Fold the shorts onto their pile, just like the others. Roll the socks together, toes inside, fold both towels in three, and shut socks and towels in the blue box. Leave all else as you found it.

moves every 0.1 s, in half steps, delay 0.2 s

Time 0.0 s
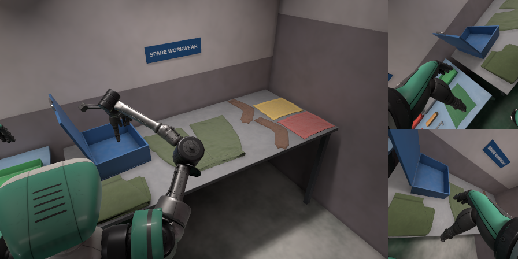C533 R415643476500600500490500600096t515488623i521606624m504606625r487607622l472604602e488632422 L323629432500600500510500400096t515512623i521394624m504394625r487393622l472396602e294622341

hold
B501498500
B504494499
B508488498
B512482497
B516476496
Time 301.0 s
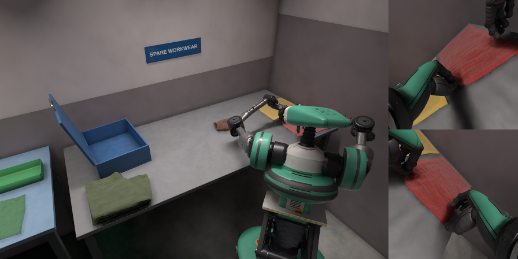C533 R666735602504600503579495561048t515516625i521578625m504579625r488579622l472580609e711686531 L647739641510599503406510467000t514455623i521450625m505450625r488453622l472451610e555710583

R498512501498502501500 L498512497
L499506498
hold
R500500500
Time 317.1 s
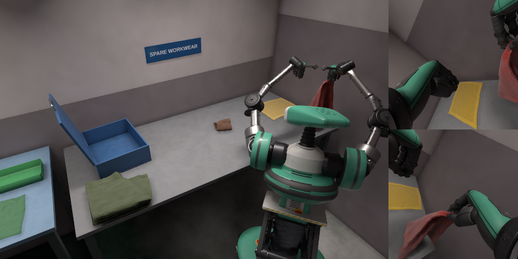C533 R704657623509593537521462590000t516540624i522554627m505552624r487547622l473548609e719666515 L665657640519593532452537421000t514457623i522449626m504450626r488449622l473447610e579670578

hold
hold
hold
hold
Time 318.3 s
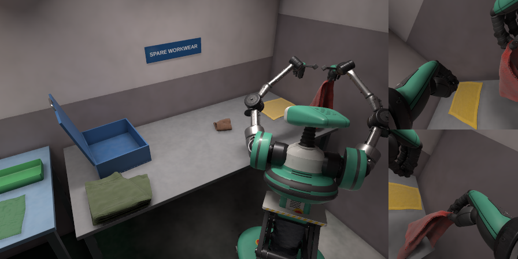C533 R704657623509593537521462590000t516540624i522554627m505552624r487547622l473548609e719666515 L665657640519593532452537421000t514457623i522449626m504450626r488449622l473447610e579670578

hold
hold
hold
hold
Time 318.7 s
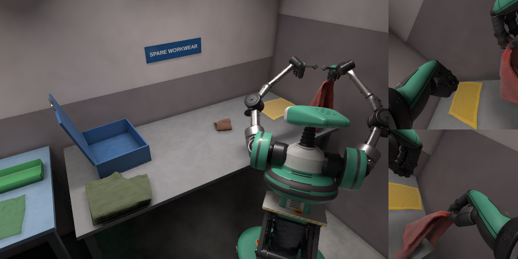C533 R704657623509593537521462590000t516540624i522554627m505552624r487547622l473548609e719666515 L665657640519593532452537421000t514457623i522449626m504450626r488449622l473447610e579670578

hold
hold
hold
hold
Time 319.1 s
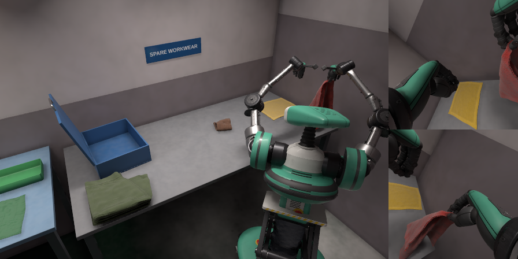C533 R704657623509593537521462590000t516540624i522554627m505552624r487547622l473548609e719666515 L665657640519593532452537421000t514457623i522449626m504450626r488449622l473447610e579670578

hold
hold
hold
hold
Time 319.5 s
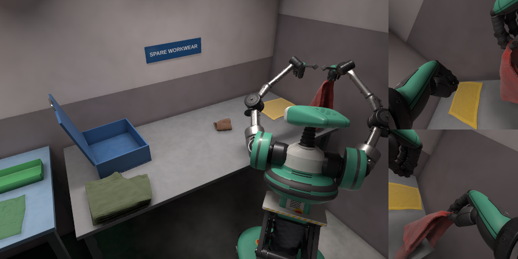C533 R704657623509593537521462590000t516540624i522554627m505552624r487547622l473548609e719666515 L665657640519593532452537421000t514457623i522449626m504450626r488449622l473447610e579670578

hold
hold
hold
hold
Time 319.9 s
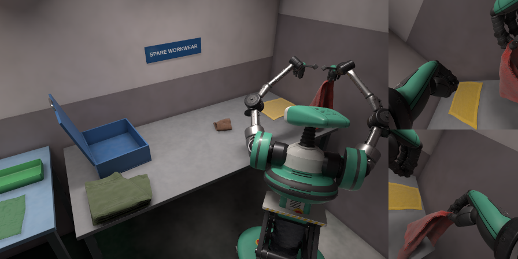C533 R704657623509593537521462590000t516540624i522554627m505552624r487547622l473548609e719666515 L665657640519593532452537421000t514457623i522449626m504450626r488449622l473447610e579670578

hold
hold
hold
hold
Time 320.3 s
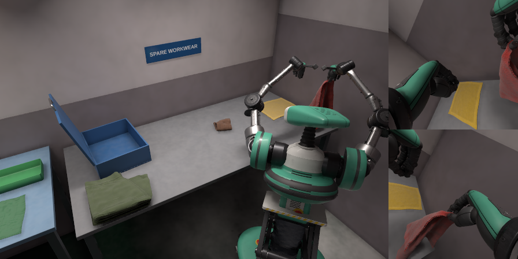C533 R704657623509593537521462590000t516540624i522554627m505552624r487547622l473548609e719666515 L665657640519593532452537421000t514457623i522449626m504450626r488449622l473447610e579670578

hold
hold
hold
hold
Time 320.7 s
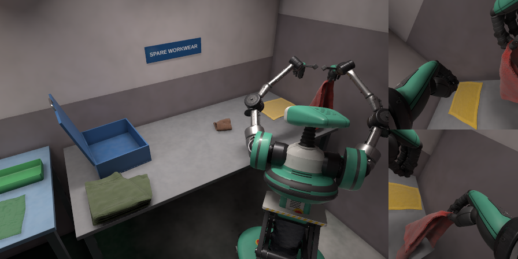C533 R704657623509593537521462590000t516540624i522554627m505552624r487547622l473548609e719666515 L665657640519593532452537421000t514457623i522449626m504450626r488449622l473447610e579670578

hold
hold
hold
hold
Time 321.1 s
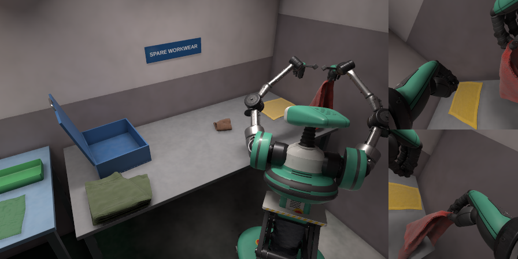C533 R704657623509593537521462590000t516540624i522554627m505552624r487547622l473548609e719666515 L665657640519593532452537421000t514457623i522449626m504450626r488449622l473447610e579670578

hold
hold
hold
hold
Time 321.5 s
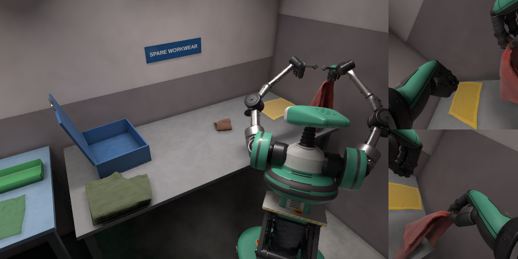C533 R704657623509593537521462590000t516540624i522554627m505552624r487547622l473548609e719666515 L665657640519593532452537421000t514457623i522449626m504450626r488449622l473447610e579670578

hold
hold
hold
hold
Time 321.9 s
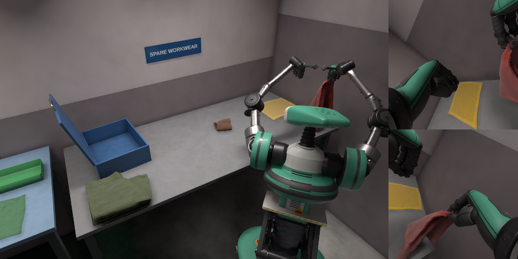C533 R704657623509593537521462590000t516540624i522554627m505552624r487547622l473548609e719666515 L665657640519593532452537421000t514457623i522449626m504450626r488449622l473447610e579670578

hold
hold
hold
L499500498
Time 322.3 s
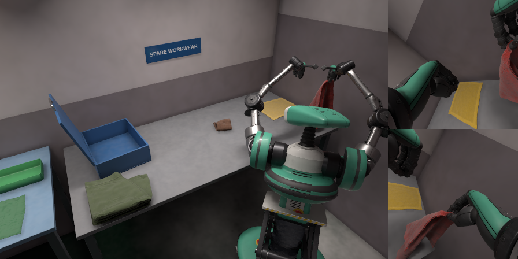C533 R704657623509593537521462590000t516540624i522554627m505552624r487547622l473548609e719666515 L665657640519593532452537421000t514457623i522449626m504450626r488449622l473447610e579670578

R498498497500502500500 L492502496499496496500t501503500i500497501m500497500r499496501l499496501
R494498495500506500500 L482506496497494490500t500518502i502480503m499483502r499482502l497488502
R493496493500508500500 L471508494497492485500t501530502i502467502m500472502r500471501l499471501
R490494493500510500500 L464512491496490481500t500532500i499473500m501473500r500470499l502477500
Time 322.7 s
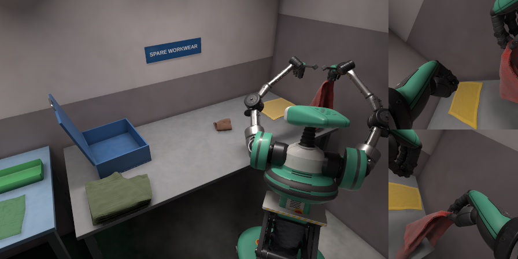C533 R704657623510593536522462590000t516540624i522554627m505552624r487547622l473548609e719666515 L664658640522592532455538419004t514462624i522443627m503444626r487443623l472442611e576671578

R489492491500510500500 L460516489495488476500t500521499i498485498m501485498r501482498l502480498
R487492489502512499500 L459518487494486475500t500510499i498493498m501490498r501492498l501489498e435524505
R489494488502512499500 L458518486494486475500t500503500m500494499
R489492488500512500500 L461518484494486475500i500498499
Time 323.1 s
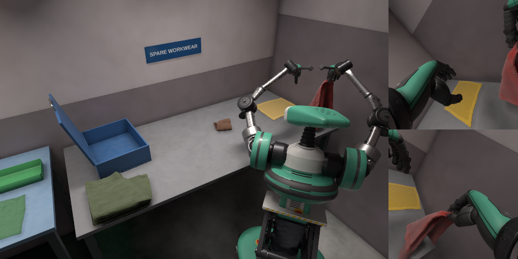C533 R702656621513592536529462588000t516540624i522554627m505552624r487547622l473548609e718664514 L656661638533589532468542415062t514493624i521416627m504418626r487414622l472413610e564676580

R489494488500514500500 L465520486494486475500t501499500l500498499
R489494491500514500500 L466520487494486475500
R490494490500512500500 L469520488494486475500l500499500
R490492490500512500500 L472520488494486475500
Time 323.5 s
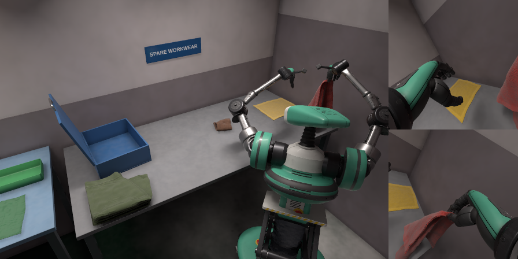C533 R700655619516592535536461585000t516540624i522554627m505552624r487547622l473548609e716662514 L650664635544584533483543412065t515493624i521414626m504414625r488414621l473412610e553682580

R489492488500512500500 L476520487494486475500
R487494489500514500500 L480520490494484475500
R487494489502514499500 L483522490493484473500
R490494490502512499500 L487524489493486473500e475518493
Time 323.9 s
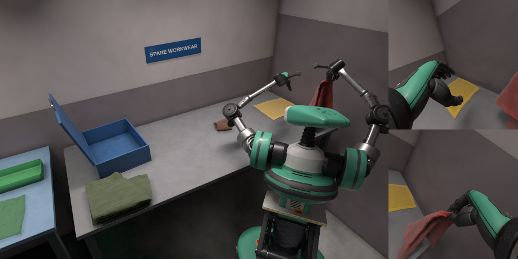C533 R698654617519592534544461581000t516540624i522554627m505553624r487547622l473548609e714660514 L645669633556575535502541409064t515493624i521414626m504414625r488414621l473411609e545687578

R490492490500512500500 L491524484494486475500e478516493
R489492488500512500500 L495524479494486475500e481514494
R487492489500512500500 L499524474494486475500
R487492489500512500500 L502524469494486475500
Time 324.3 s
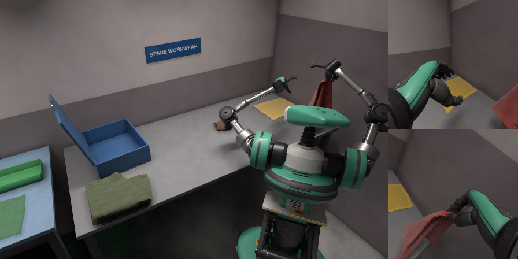C533 R696653615522592533550461577000t516540624i522554627m505553624r487547622l473548609e711658515 L643673631565566538517536408065t515493624i521414626m504414625r488414621l473411609e541691577

R489492488500514500500 L506524461494486475500
R490494490502514499500 L509526457494486475500
R490494490502514499500 L512526455494486475500
R489494491500512500500 L515526452494486475500
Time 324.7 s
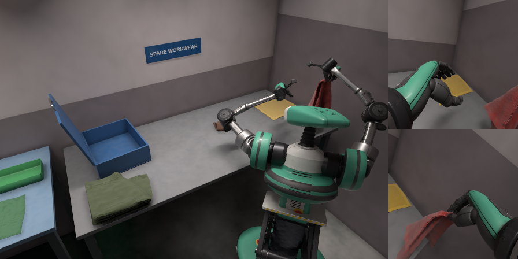C533 R694651613524592531557461572000t516540624i522554627m505553624r487547622l473548609e708656515 L644678624572555543532528410065t515493624i521414626m504414625r488413621l473411609e540694577

R487494489500512500500 L519528447496486473500
R487494489500512500500 L521528443496486473500
R490492490500512500500 L524528441494486475500e542506517
R490492490500512500500 L526526440494486475500e554502518
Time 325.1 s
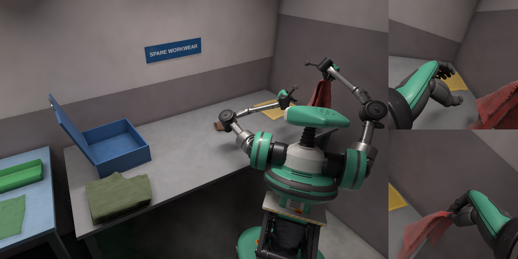C533 R692650611528592529563460566000t516540624i522554627m505553624r487547622l473548609e704654516 L648684613576541550547517414065t515493624i521414626m504414625r488413621l473411609e544697580

R490494490500512500500 L525526443494486475500e557506518
R491496491502512499500 L524526448495488479500e559510517
R493496493502510499500 L521520458496490483500
R494496495500506500500 L516514467498492487500
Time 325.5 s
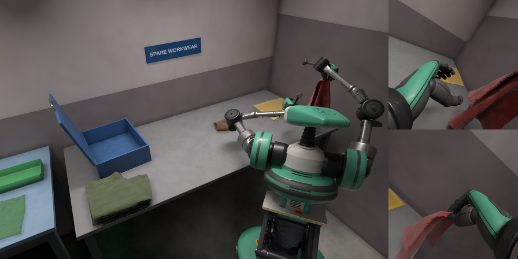C533 R690649609530592527568460561000t516540624i522554626m505553624r487547622l473548609e700653517 L652688603577531555557506418065t515493624i521414626m504414625r488413621l473411609e555698583

L509508481
hold
hold
hold
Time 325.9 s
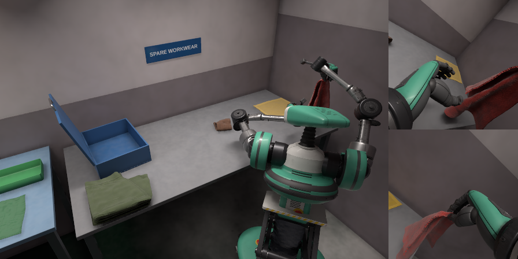C533 R689649608531592526570460559000t516540624i522554626m505553624r487547622l473548609e699652517 L655690598577526559561500420065t515493624i521414626m504414625r488413621l473411609e561699585

hold
hold
hold
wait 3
L499498498499500498500
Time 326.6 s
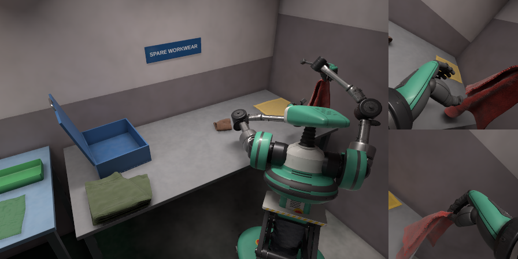C533 R689649608531592526570460559000t516540624i522554626m505553624r487547622l473548609e699652517 L655690598577526558560501420065t515493624i521414626m504414625r488413621l473411609e561699585

hold
hold
hold
hold
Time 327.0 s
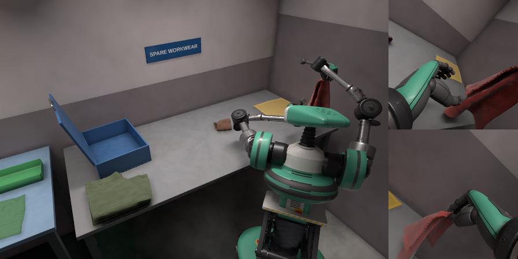C533 R689649608531592526570460559000t516540624i522554626m505553624r487547622l473548609e699652517 L655690598577526558560500420065t515493624i521414626m504414625r488413621l473411609e561699585

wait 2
L507498500t500494501i500504500m500505500r500505500l500503500
L514498500500498500500t500488501i500509500m500511500r500511500l500509500
L524498503500496500500t500488500i500511500m500512500r500512500l500510500
L529496506500496500500t500500499i500503500m500500499r500505500l500505499
L532496507500496500500t500493498i500505499m500502499r500504500l500505500
L530496508500496500500t500499500i500504500m500503500l500501500e533488501
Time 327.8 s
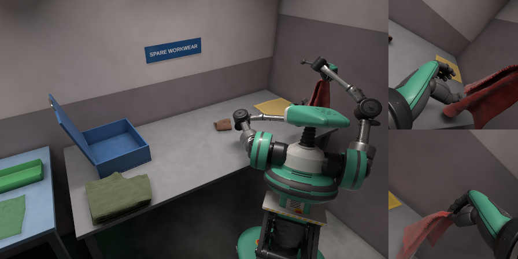C533 R689649608531592526570460559000t516540624i522554626m505553624r487547622l473548609e699652517 L659690599576526560562500422044t515482624i521423626m504424625r488425621l473421609e566699585

L530496511500496500500t500497501m500504501l500503500
L529494513500496500500t500500501i500501500m500499501
L529496516t501487497i500507498m500503499
L527498517500498500500t500498500i500501500m500502500
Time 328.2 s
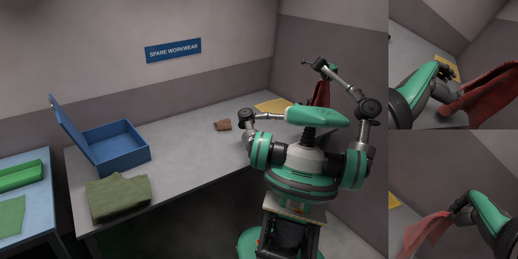C533 R689649608531592526570460559000t516540624i522554626m505553624r487547622l473548609e699653517 L665689601574526562564500423039t515480625i521427626m504425626r488427621l473425609e573697585

L520498515t500495499i500503500m500503500
L514498510t499505501i500497501
L506498505
hold
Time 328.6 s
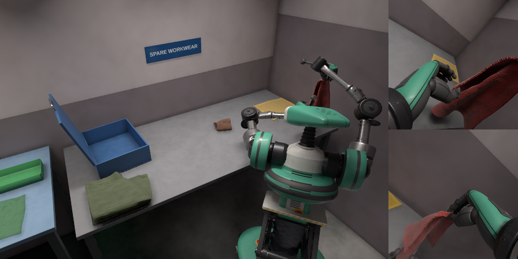C533 R689649608531592526570460559000t516540624i522554626m505553624r487547622l473548609e699653517 L670689604573526563565500424031t515474624i521430625m504428625r488427621l473425609e576697585

Lm500499500
Lt500501500
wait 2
L502500503500498500500
L505500511
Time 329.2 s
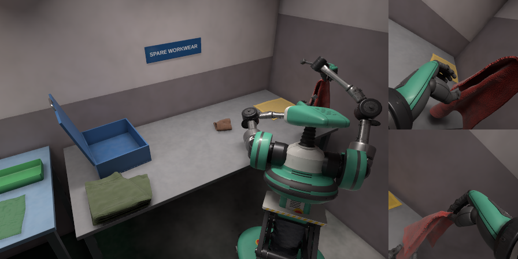C533 R689649608531592526570460559000t516540624i522554626m505553624r487547622l473548609e699653517 L670689605573526563565500424036t515478624i521428626m504427625r488427621l473425609e577697585

L510500520500498500500
L510500527500498500500e500496500
L511500529502496499500
L512500531
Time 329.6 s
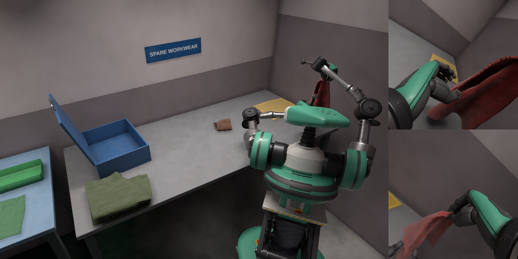C533 R689649608531592526570460559000t516540624i522554626m505553624r487547622l473548609e699653517 L672689608573526564566499425036t515478624i521428626m504427625r488427621l473425609e578697585

L514502530500498500500
L512500531501498502500
L507500524501498502500
L504500517500498500500
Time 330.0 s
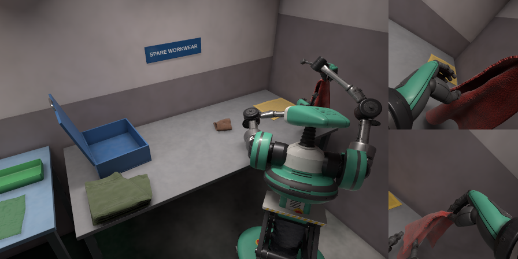C533 R689649608531592526570460559000t516540624i522554626m505553624r487547622l473548609e699653517 L674689616571526566568500426036t515478624i521428626m504427625r488427621l473425609e579697585

L503498508
hold
hold
hold
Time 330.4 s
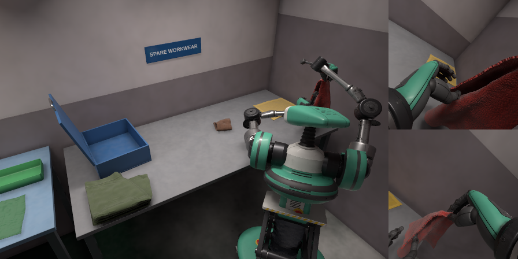C533 R689649608531592526570460559000t516540624i522554626m505553624r487547622l473548609e699653517 L675689617571526566568500427036t515478624i521428626m504427625r488427621l473425609e580698585

hold
hold
hold
hold
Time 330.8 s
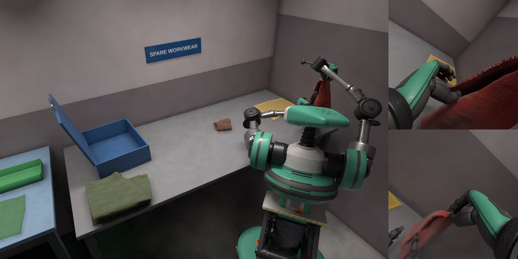C533 R689649608531592526570460559000t516540624i522554626m505553624r487547622l473548609e699653517 L675689617571526566568500427036t515478624i521428626m504427625r488427621l473425609e580698585

hold
hold
hold
hold
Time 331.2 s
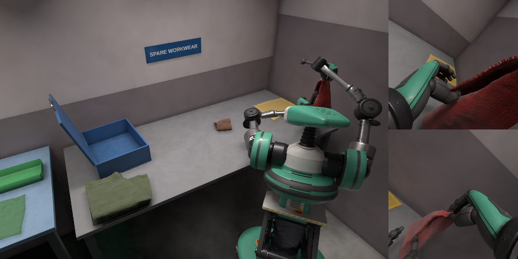C533 R689649608531592526570460559000t516540624i522554626m505553624r487547622l473548609e699653517 L675689617571526566568500427036t515478624i521428626m504427625r488427621l473425609e580698585

hold
hold
hold
hold
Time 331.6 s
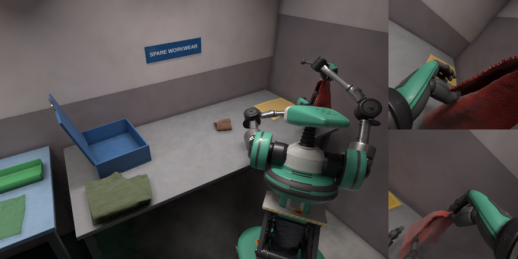C533 R689649608531592526570460559000t516540624i522554626m505553624r487547622l473548609e699653517 L675689617571526566568500427036t515478624i521428626m504427625r488427621l473425609e580698585

hold
hold
hold
hold
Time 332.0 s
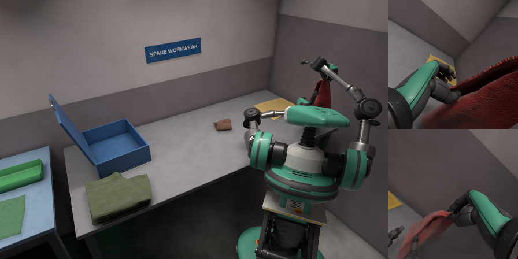C533 R689649608531592526570460559000t516540624i522554626m505553624r487547622l473548609e699653517 L675689617571526566568500427036t515478624i521428626m504427625r488427621l473425609e580698585

hold
hold
hold
hold
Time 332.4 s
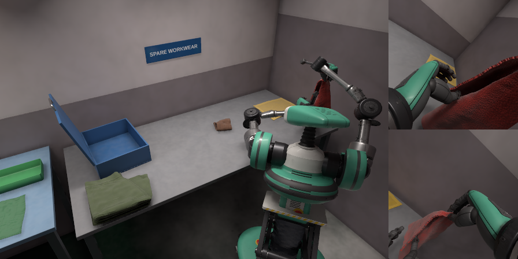C533 R689649608531592526570460559000t516540624i522554626m505553624r487547622l473548609e699653517 L675689617571526566568500427036t515478624i521428626m504427625r488427621l473425609e580698585

hold
hold
hold
hold
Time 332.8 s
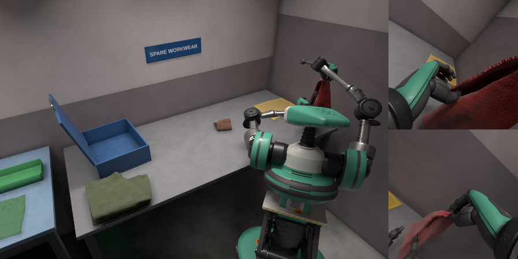C533 R689649608531592526570460559000t516540624i522554626m505553624r487547622l473548609e699653517 L675689617571526566568500427036t515478624i521428626m504427625r488427621l473425609e580698585

hold
hold
L502500499t500496500i500506500m500505500r500505500l500505500
L503500500
L506502501t500496500i500506500m500505500r500505500l500505500
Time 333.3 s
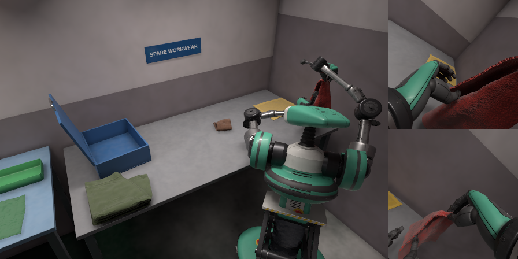C533 R689649608531592526570460559000t516540624i522554626m505553624r487547622l473548609e699653517 L675689617571526566568500427031t515477624i521431626m504430625r488430622l473428609e580698585

L507502503t500496500i500506500m500505500r500505500l500505500
Li500506500m500505500r500505500l500505500
L504500502t500497500i500506500m500505500r500505500l500505500e502492499
L504500502t500496500i500506500m500505500r500505500l500505500
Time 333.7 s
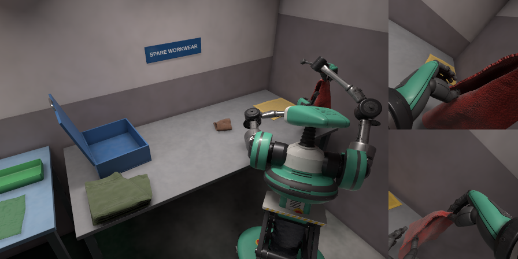C533 R689649608531592526570460559000t516540624i522554626m505553624r487547622l473548609e699653517 L676690618571526566568500427020t515472624i521438626m504436625r488436622l472434609e581698585

L504498502t500496500i500506500m500505500r500505500l500505500
Lt500496500i500507500m500505500r500505500l500505500
Lt500496500i500507499m500505500r500505500l500505500
Lt500496500i500507499m500505500r500505500l500505500
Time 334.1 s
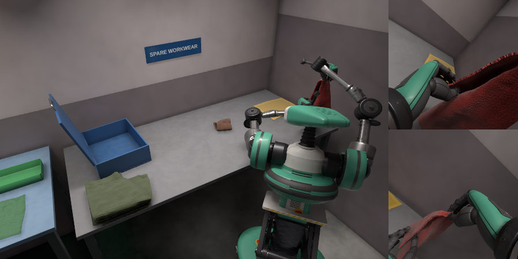C533 R689649608531592526570460559000t516540624i522554626m505553624r487547622l473548609e699652517 L677690618571526566568500427010t515468624i521445626m504442625r488442622l472440609e581697585

Lt500496500i500506499m500505500r500505500l500505500
Lt500495500m500506500r500505500l500505500
Lt500494500m500506500r500505500l500505500
L500500500t500498499m500506499r500505500l500505500
